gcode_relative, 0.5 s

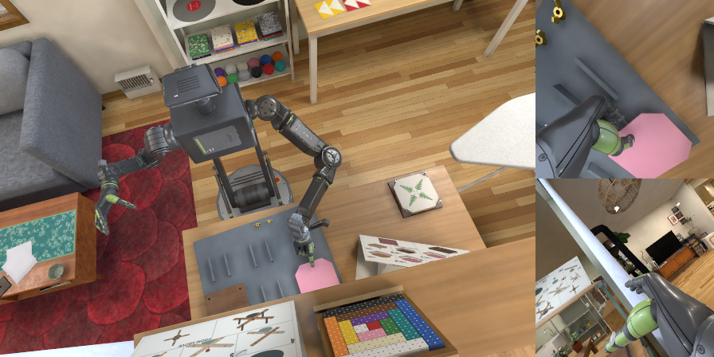R 316 -399 1210, 79 61 -8, 60 -73 32, 96, tips 15 -12 123, 21 106 124, 4 106 125, -13 107 122, -28 104 102. L 600 219 885, 86 -4 -51, 50 -4 86, 8, tips 15 -31 124, 15 -64 126, 6 -43 74, -10 -40 66, -21 -39 59. Base. Camera 806 167 2226, -42 -2 -91, 25 96 -14

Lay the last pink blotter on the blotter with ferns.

T2 G91 G1 X13.0 Y-0.1 Z-0.5
